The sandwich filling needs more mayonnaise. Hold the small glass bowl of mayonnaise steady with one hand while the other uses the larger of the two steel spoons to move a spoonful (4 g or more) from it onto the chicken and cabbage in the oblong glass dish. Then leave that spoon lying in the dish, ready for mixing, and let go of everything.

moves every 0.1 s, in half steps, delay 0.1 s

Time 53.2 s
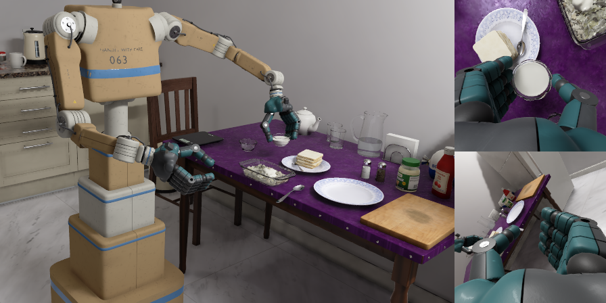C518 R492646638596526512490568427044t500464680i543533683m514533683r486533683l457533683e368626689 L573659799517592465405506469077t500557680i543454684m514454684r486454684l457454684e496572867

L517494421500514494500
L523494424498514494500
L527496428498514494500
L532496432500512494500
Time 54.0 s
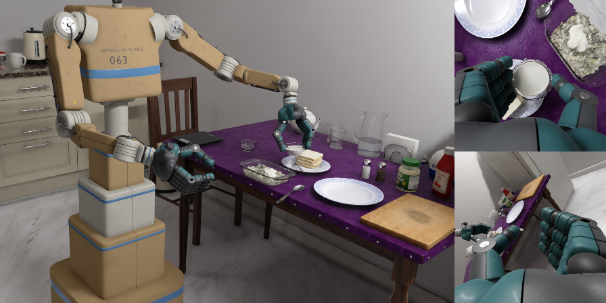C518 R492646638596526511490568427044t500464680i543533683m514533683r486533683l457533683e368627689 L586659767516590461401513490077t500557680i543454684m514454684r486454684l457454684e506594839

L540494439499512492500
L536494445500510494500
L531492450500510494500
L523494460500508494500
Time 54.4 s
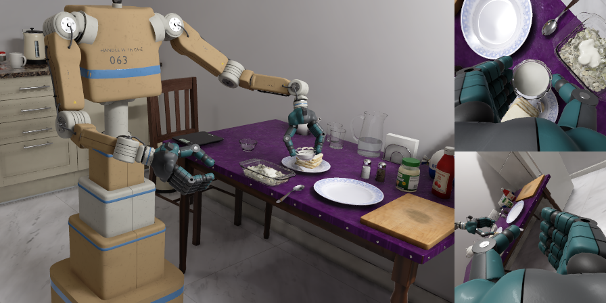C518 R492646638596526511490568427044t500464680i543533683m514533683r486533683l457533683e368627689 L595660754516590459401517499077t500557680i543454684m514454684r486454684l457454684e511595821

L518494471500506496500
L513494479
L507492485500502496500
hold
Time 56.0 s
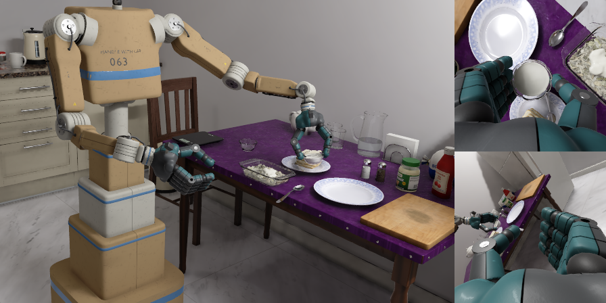C518 R492646638596526512490568427044t500464680i543533683m514533683r486533683l457533683e368629689 L601659745517589458402520504077t500557680i543454684m514454684r486454684l457454684e515595811

Re507516491 Le507510489
Re507518491 L498492502e507512491
Re507520489 Le509514491
Re507522489 Le509516491
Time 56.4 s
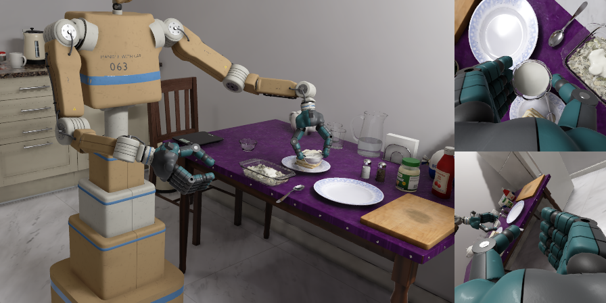C518 R492646638596527512490568427044t500464680i543533683m514533683r486533683l457533683e367633689 L601659745516589458402520504077t500557680i543454684m514454684r486454684l457454684e516598812

Re507524489 Le510518493
Re507526487 Le510518493
Re507526487 Le510520493
R498494502e509528487 L496492500e510520493
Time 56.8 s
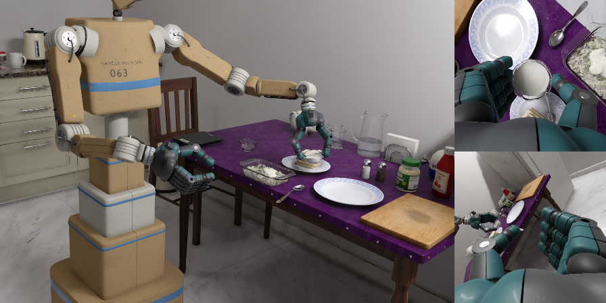C518 R492646638596527511490568427044t500464680i543533683m514533683r486533683l457533683e367639687 L601659745516589458402520504077t500557680i543454684m514454684r486454684l457454684e517603814

Re509530485 Le512522493
R498494500500498498500e509530483 Le512522493
Re509530483 Le512522493
Re509532483 L498492500e512522493
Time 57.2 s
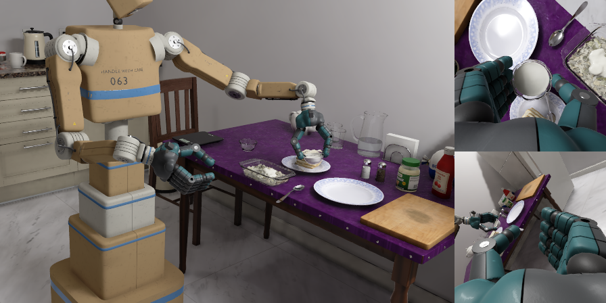C518 R492646638596527512490568427044t500464680i543533683m514533683r486533683l457533683e367647685 L601659745516589458402520504077t500557680i543454684m514454684r486454684l457454684e519608816

Re509534483 Le511524491
R496496500e509534483 Le511524491
Re511534483 Le512524493
Re511532481 Le511524491
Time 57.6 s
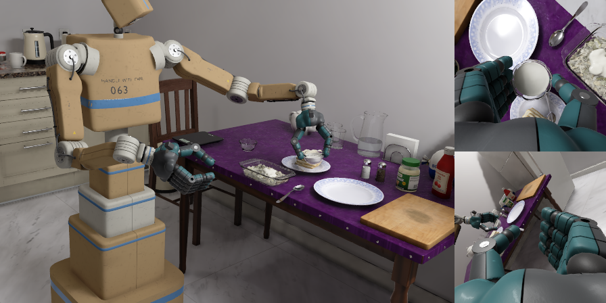C518 R492646638596527512490568427044t500464680i543533683m514533683r486533683l457533683e368654682 L601659745516589458402520504077t500557680i543454684m514454684r486454684l457454684e521613817

Re513532481 Le511524491
R498496502e513532479 Le511524491
Re513532479 Le513524491
Re512532477 Le513524489
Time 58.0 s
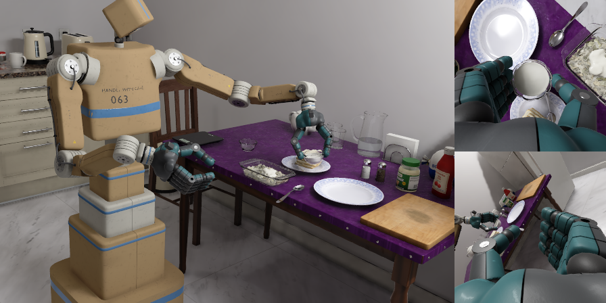C518 R492645638596527512490568427044t500464680i543533683m514533683r486533683l457533683e369662679 L601659745516589458402520504077t500557680i543454684m514454684r486454684l457454684e523618819

Re512532477 L498492500e513524489
Re512530475 Le513524489
Re512530475 Le513524489
Re514528475 Le511524489
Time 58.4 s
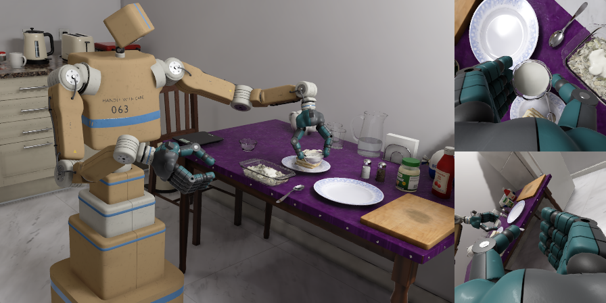C518 R492646638596527512490568427044t500464680i543533683m514533683r486533683l457533683e370669674 L601659745516589458402520504077t500557680i543454684m514454684r486454684l457454684e525622820

Re514528475 Le511524489
Re514526475 Le513524487
Re514526475 Le511524487
Re514524475 Le511524487
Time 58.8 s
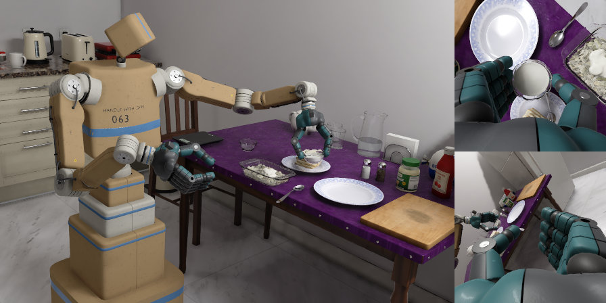C518 R492645638596527512490568427044t500464680i543533683m514533683r486533683l457533683e371676668 L601659745516589458402520504077t500557680i543454684m514454684r486454684l457454684e527626820

Re514524475 Le513524487
Re514524473 Le511524485
Re514524473 Le511524485
R498496502e514522473 Le511524485
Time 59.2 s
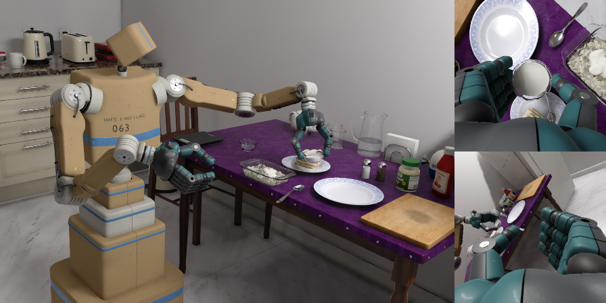C518 R492645638596527511490568427044t500464680i543533683m514533683r486533683l457533683e372681662 L601659745516589458402520504077t500557680i543454684m514454684r486454684l457454684e529630820

Re516522473 Le511524483
Re514522471 Le511524483
Re514520471 Le511524483
R496498500e514520473 Le511524483
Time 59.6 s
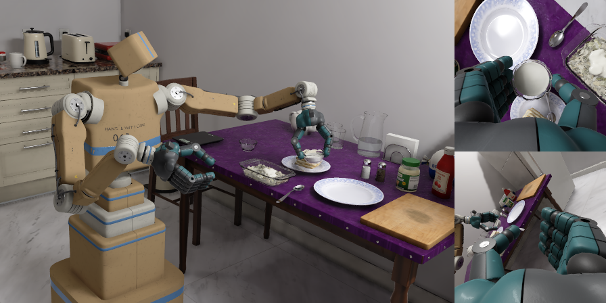C518 R492645638596527511490568427044t500464680i543533683m514533683r486533683l457533683e374686656 L601659745516589458402520504077t500557680i543454684m514454684r486454684l457454684e531634820

R498498500500498498500e516520473 Le513524481
R498498500e516518471 Le513526481
Re518518471 Le513526479
Re518518471 Le511526479
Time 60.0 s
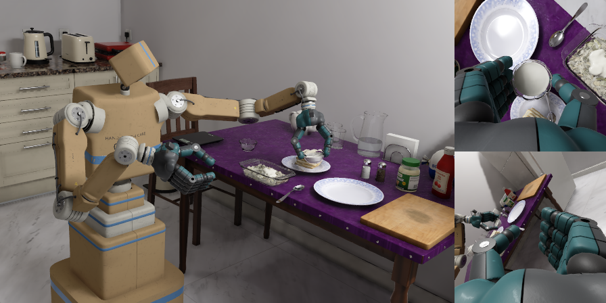C518 R492646638596526512490568427044t500464680i543533683m514533683r486533683l457533683e376690649 L601659745516589458402520504077t500557680i543454684m514454684r486454684l457454684e533637819

Re516516477 Le511526479
Re515514481 L496496502e511522481
Re515512485 Le509520481
R496498500e515512487 Le509522479
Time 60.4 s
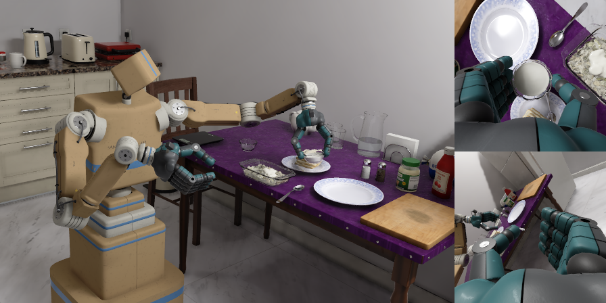C518 R492645638596526512490568427044t500464680i543533683m514533683r486533683l457533683e377692643 L601659745516589458402520504077t500557680i543454684m514454684r486454684l457454684e534641818

R498500500e515512489 Le509520479
Re515510491 Le509520481
Re513508491 Le509518481
R496498500
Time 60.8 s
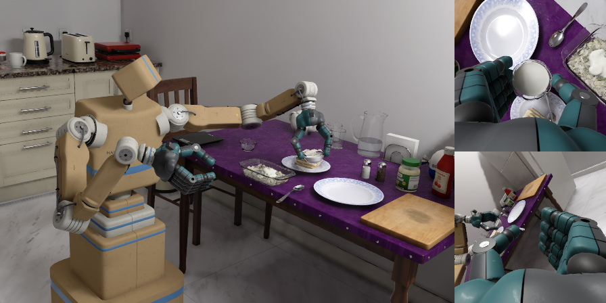C518 R492646638596526512490568427044t500464680i543533683m514533683r486533683l457533683e379694639 L601659745516589458402520505077t500557680i543454684m514454684r486454684l457454684e535643817

Re512508495 Le507516482
L496498502
Re512508497 Le507516484
R496498500500500500500
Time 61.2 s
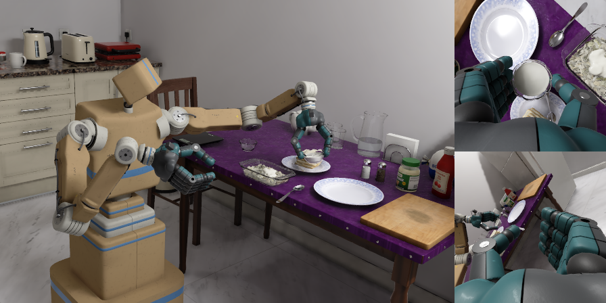C518 R492646638596526512490568427044t500464680i543533683m514533683r486533683l457533683e379695637 L601659745516589458402520504077t500557680i543454684m514454684r486454684l457454684e536644817

R496500500
hold
hold
hold
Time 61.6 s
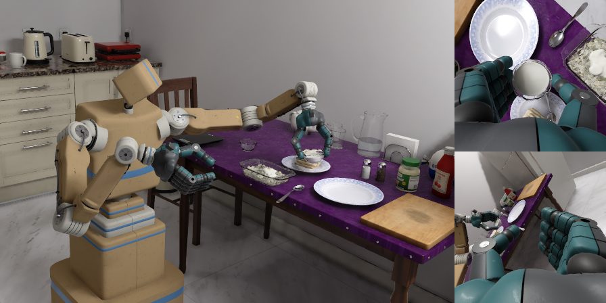C518 R492646638596526512490568427044t500464680i543533683m514533683r486533683l457533683e379695637 L601659745516589458402520504077t500557680i543454684m514454684r486454684l457454684e536645817

R496496500 L496494502
R496494500e512506495 Le507514482
Re515508489 Le509518479
Re517510485 L496496500e511522477
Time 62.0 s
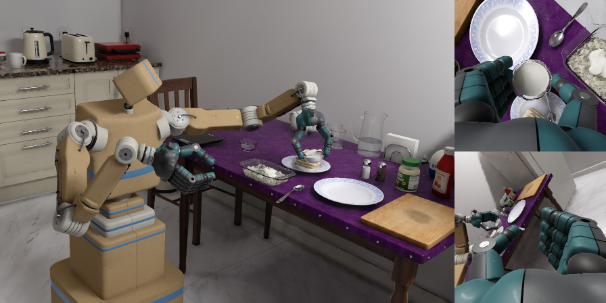C518 R492645638596526512490568427044t500464680i543533683m514533683r486533683l457533683e379695636 L601659745516589458402520505077t500557680i543454684m514454684r486454684l457454684e536645816

Re519510481 L496492500e512524475
Re518512477 Le512528473
Re515508487 Le511520477
R496494502e519510483 Le512524475
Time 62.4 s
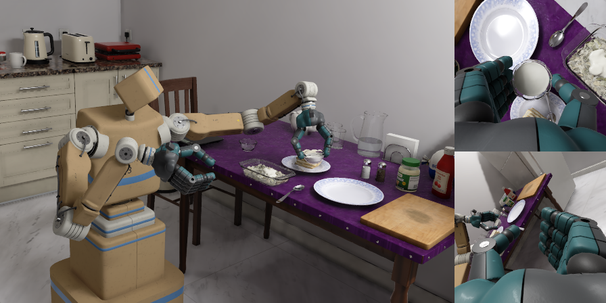C518 R492646638596527512490568427044t500464680i543533683m514533683r486533683l457533683e381696632 L601659745516589458402519505077t500557680i543454684m514454684r486454684l457454684e537648814

R498502500e521516479 L496500502e514534471
Re523514478 Le516532467
R498496500e521512479 L496496500e516532467
R496498500e517512487 Le512526471
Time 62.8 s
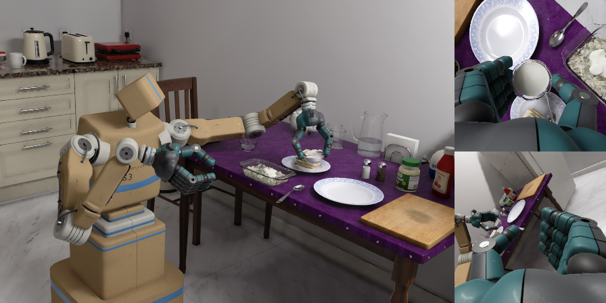C518 R492646638596527511490568427044t500464680i543533683m514533683r486533683l457533683e383697627 L601659745516589458402520504077t500557680i543454684m514454684r486454684l457454684e539652811

Re514510495 L496498502
hold
hold
L496496502
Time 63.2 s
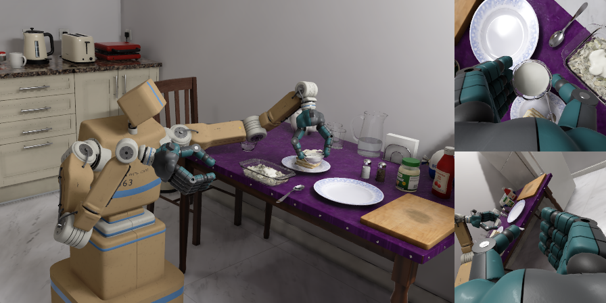C518 R492646638596526511490568427044t500464680i543533683m514533683r486533683l457533683e384698624 L601659745516589458402520504077t500557680i543454684m514454684r486454684l457454684e540654809

L496498500
R498498500
R500500502502498500500t500504500i500496500m500496500r500496500l500496500
R506506506502496500500t500503499i500499500m500499500r500499500l500499500
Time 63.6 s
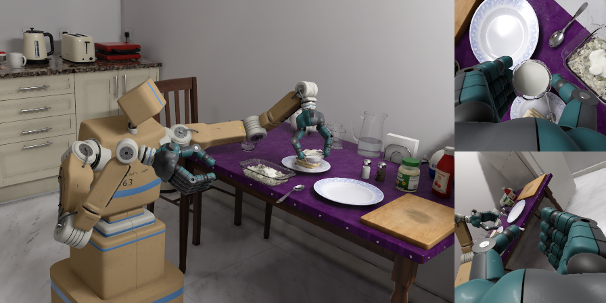C518 R492646638596526512490568427044t500464680i543533683m514533683r486533683l457533683e384698624 L601659745516589458402520504077t500557680i543454684m514454684r486454684l457454684e540654809

R519516513506490498500t500502500
R533528520510486497500
R546540527512482497500t500504499i500499500m500499500r500499500l500499500
R556548532514476497500t500500501i500501500m500501500r500501500l500501500 L496496502
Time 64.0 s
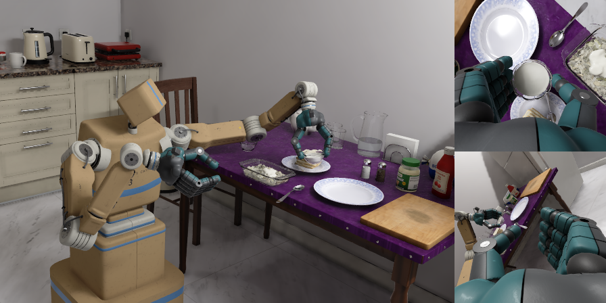C518 R497650641595525519496571430040t500466680i543532683m514532683r486532683l457532683e389703628 L601659745516589458402520504077t500557680i543454684m514454684r486454684l457454684e540654809

R563552536516474497500t500503499i500499500m500499500r500499500l500499500
R563554538516474497500t500506499i500498500m500498500r500498500l500498500
R565556540516474497500t500501500i500501500m500501500r500501500l500501500
R565556538516474497500t500503500i500499500m500499500r500499500l500499500
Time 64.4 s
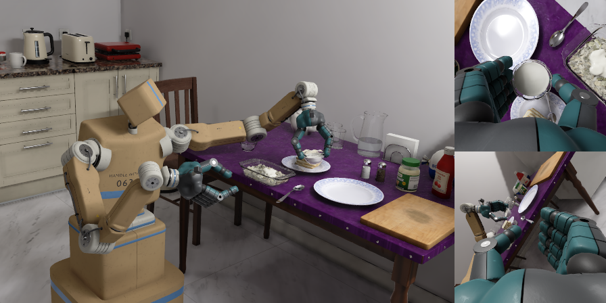C518 R511661649590520540510578439038t500468680i543531683m514531683r486531683l457531683e402713639 L601659745516589458402520505077t500557680i543454684m514454684r486454684l457454684e540654809

R565556538514472497500t500498500i500499500m500499500r500499500l500499500
R565556538514472497500
R567554540516474499500t500498500
R565554540514478499500
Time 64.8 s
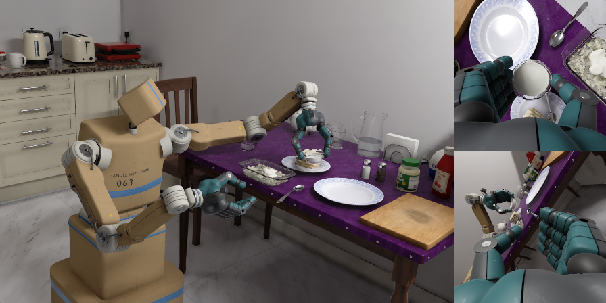C518 R525674658579512560524584452036t500469680i543530683m514530683r486530683l457530683e414716650 L601659745516589458402520504077t500557680i543454684m514454684r486454684l457454684e540654809

R559548538510480499500
R553544539508486499500
R545536537506492500500
R534528532502496500500
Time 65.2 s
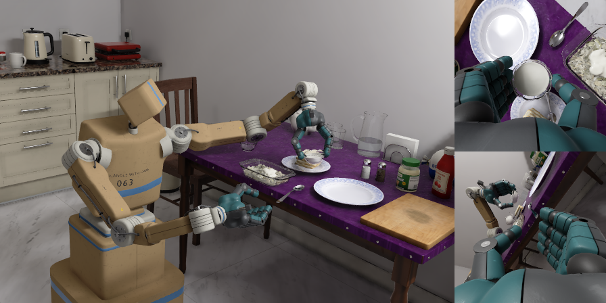C518 R539685667569504572532588465036t500468680i543530683m514530683r486530683l457530683e425713657 L601659745516589458402520504077t500557680i543454684m514454684r486454684l457454684e540654809

R524516524
R513508517
R507504510
hold
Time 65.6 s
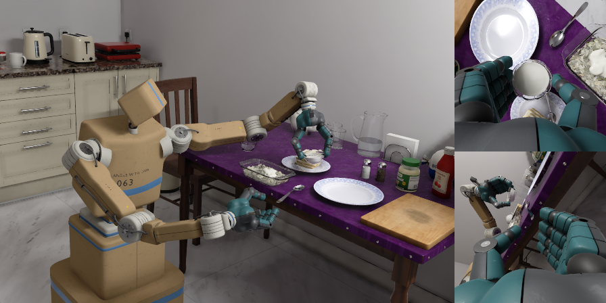C518 R545690673567503574533588466036t500468680i543530683m514530683r486530683l457530683e429711662 L601659745516589458402520504077t500557680i543454684m514454684r486454684l457454684e540654809

hold
hold
hold
R500496504t500501500i500499500m500499500r500499500l500499500
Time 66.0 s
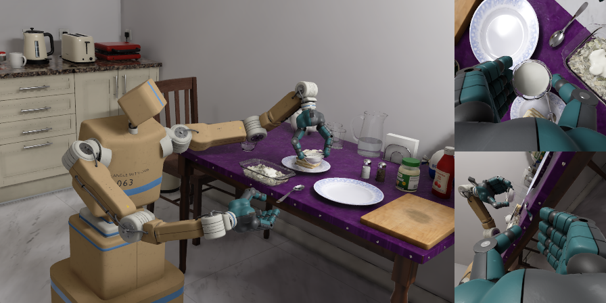C518 R546691674567504574533588466036t500468680i543530683m514530683r486530683l457530683e429711662 L601659745516589458402520505077t500557680i543454684m514454684r486454684l457454684e540654809

R505498510i500501500m500501500r500501500l500501500
R511498517t500504499i500499500m500499500r500499500l500499500
R518498523t500499500i500501500m500501500r500501500l500501500
R524496528t500502500i500499500m500499500r500499500l500499500
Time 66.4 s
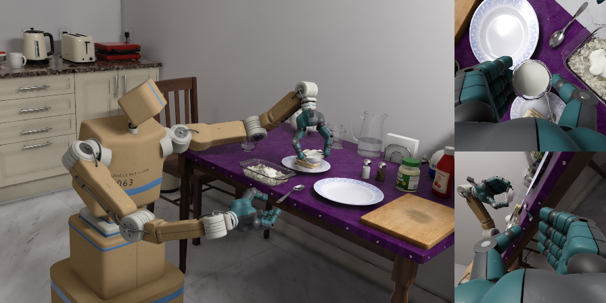C518 R547691675567504574533588466035t500468680i543530683m514530683r486530683l457530683e430711663 L601659745516589458402520505077t500557680i543454684m514454684r486454684l457454684e540654809

R528498532t500505499i500498500m500498500r500498500l500498500
R528498532t500508498i500497499m500497499r500497499l500497499
R524498530t500500501i500499501m500499501r500499501l500499501
R520496527t500499500
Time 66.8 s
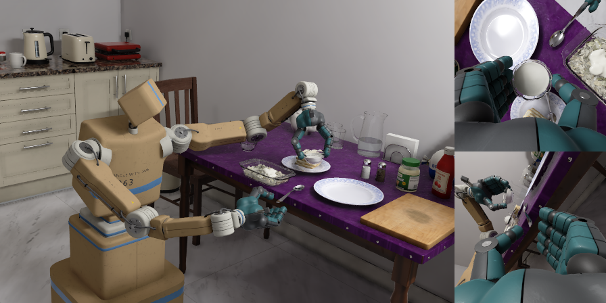C518 R554692682567504574533588466031t500472679i543528683m514528683r486528683l457528683e435708667 L601659745516589458402520504077t500557680i543454684m514454684r486454684l457454684e540654809

R518498523500502500500t500502500i500499500m500499500r500499500l500499500
R515498521t500497501i500499500m500499500r500499500l500499500
R511496521
R509496517
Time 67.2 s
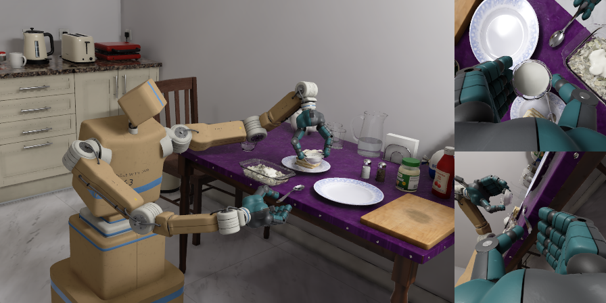C518 R559692687568503574533588466029t500473679i543527683m514527683r486527683l457527683e438706670 L601659745516589458402520505077t500557680i543454684m514454684r486454684l457454684e540654809

R507496514
R505496510
R500496506
R496494504
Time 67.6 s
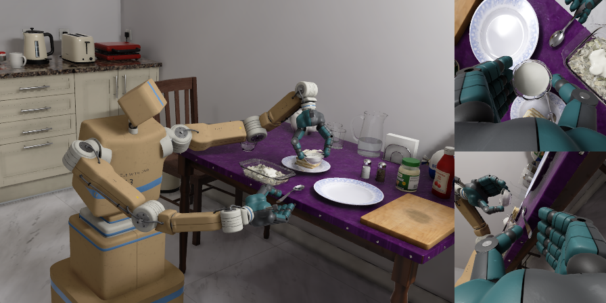C518 R562692690568503574532588466031t500470680i543527683m514527683r486527683l457527683e439704671 L601659745516589458402520504077t500557680i543454684m514454684r486454684l457454684e540654809

hold
hold
hold
Rt500505500i500495500m500495500r500495500l500495500
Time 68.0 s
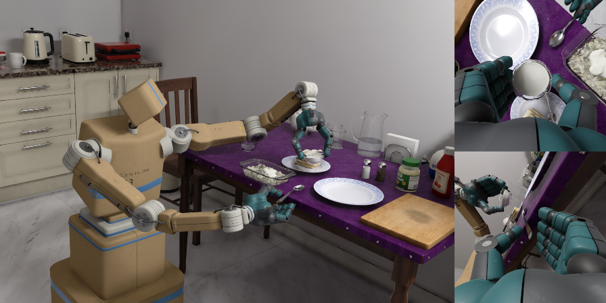C518 R562692690568504573532588466031t500470680i543527683m514527683r486527683l457527683e439704672 L601659745516589458402520505077t500557680i543454684m514454684r486454684l457454684e540654809

hold
Ri500495500m500495500r500495500l500495500
Rt500505500i500495500m500495500r500495500l500495500
Rt500505500i500495500m500495500r500495500l500495500
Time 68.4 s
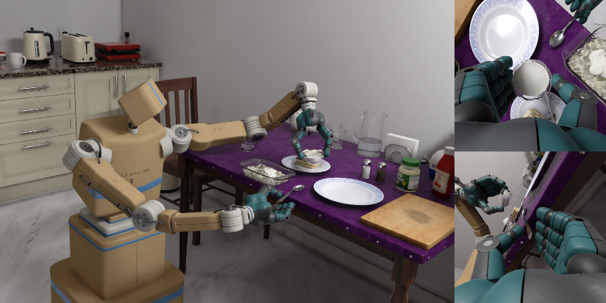C518 R562692690568503573532588466024t500473680i543523683m514523683r486523683l457523683e439704672 L601659745516589458402520505077t500557680i543454684m514454684r486454684l457454684e540654809

Ri500495500m500495500r500495500l500495500
Rt500504500i500495500m500495500r500495500l500495500
Rt500504500i500495500m500495500r500495500l500495500
Rt500504500i500495500m500495500r500495500l500495500
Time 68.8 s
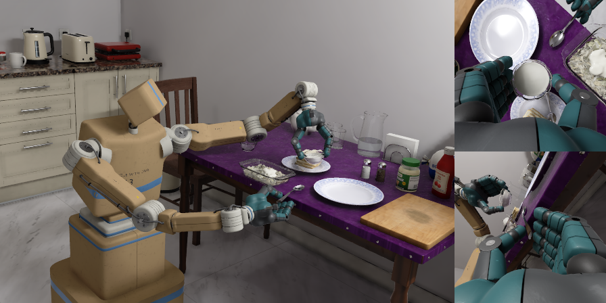C518 R562692690568503573532588466014t500478680i543517683m514517683r486517683l457517683e439704672 L601659745516589458402520505077t500557680i543454684m514454684r486454684l457454684e540654809

Rt500504500i500495500m500495500r500495500l500495500
Rt500504500i500495500m500495500r500495500l500495500
Rt500504500i500495500m500495500r500495500l500495500
Rt500504500i500496500m500496500r500496500l500496500
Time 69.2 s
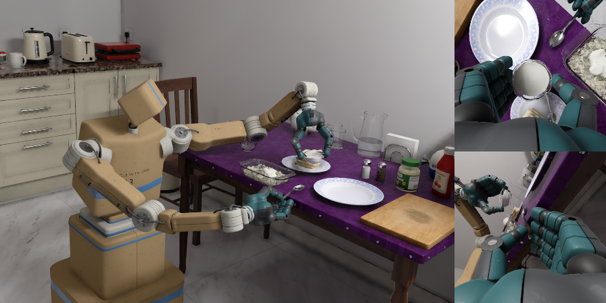C518 R562692690568504573532588466004t500482680i543511683m514511683r486511683l457511683e439704672 L601659745516589458402520505077t500557680i543454684m514454684r486454684l457454684e540654809

Rt500504500
Rt500503499
Rt500508496i500497498m500497498r500497498l500497498
Rt500510495i500496498m500496498r500496498l500496498
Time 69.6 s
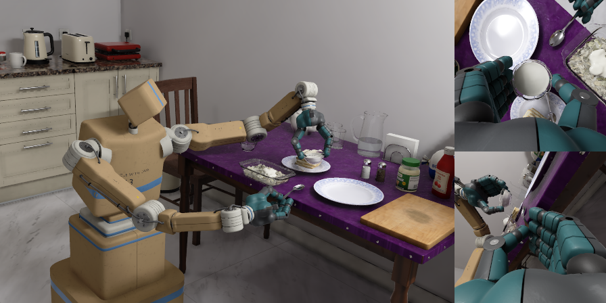C518 R562692690568503573532588466000t500485680i543508683m514508683r486508683l457508683e439704672 L601659745516589458402520505077t500557680i543454684m514454684r486454684l457454684e540654809

hold
Rt500511495i500495498m500495498r500495498l500495498
Rt500512495i500494498m500494498r500494498
Rt500513495l500494498
